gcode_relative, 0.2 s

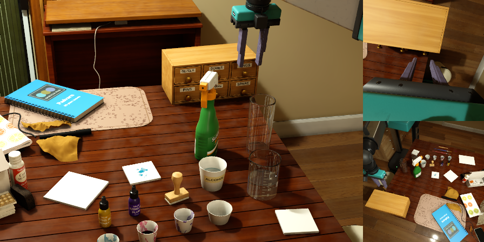R 792 268 136, 10 1 -99, 6 -100 0, 45. Camera -578 764 750, 85 -18 -49, -20 -98 2

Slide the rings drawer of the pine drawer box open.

G91 G1 X11.2 Y-0.9 Z-23.0
